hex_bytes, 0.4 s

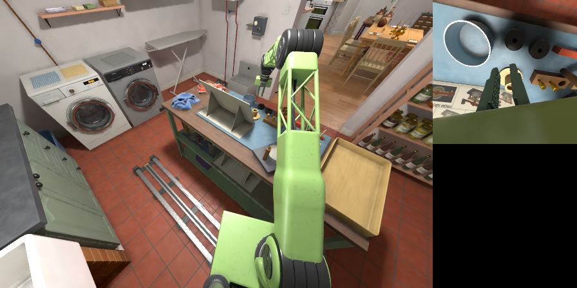R 336 631 997, -1 100 -2, 95 0 -30, 20. Base. Camera 766, 0 78 63, 100 0 0

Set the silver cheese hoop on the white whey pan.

A366E99207FE836749CEC800800800
